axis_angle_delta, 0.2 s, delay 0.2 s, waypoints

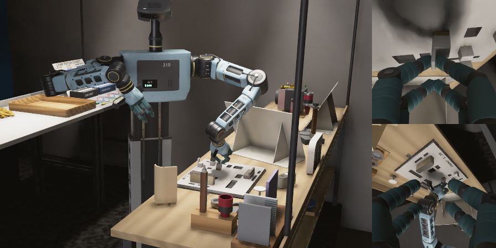R 382 -105 295, -12 54 -83, -98 -22 0, 34, tips 18 -25 131, 19 25 131, -19 25 131, -19 -25 131. L 235 283 39, -54 37 -76, -64 -76 9, 0, tips 19 6 130, 19 -8 130, -19 -5 130, -19 5 130. Base. Camera 2219 -425 743, -94 25 -25, 25 97 2

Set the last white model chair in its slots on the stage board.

right position: -0.1 0.0 0.0; rotation: 0.08 0.01 -1.00 0.7; gripper: 3.5; thumb: 0.0 0.0 0.0; index: 0.0 0.0 0.0; middle: 0.0 0.0 0.0; ring: 0.0 0.0 0.0
left position: -0.3 0.0 -0.4; rotation: 0.13 -0.99 0.00 4.3; thumb: 0.0 -2.4 -1.5; index: 0.0 3.8 -3.1; middle: 0.0 3.4 -2.8; ring: 0.0 -3.4 -2.8
